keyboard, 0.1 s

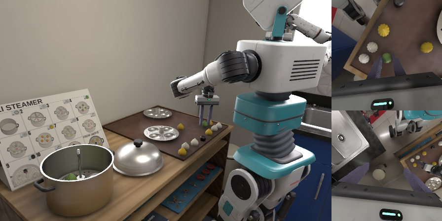R 610 162 1335, 0 100 0, -98 0 -20, 128. L 256 521 1291, 0 100 0, -99 0 -16, 35. Base. Camera 558, 2 33 94, 100 -5 0

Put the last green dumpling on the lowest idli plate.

L> a7 r11 s7 x3
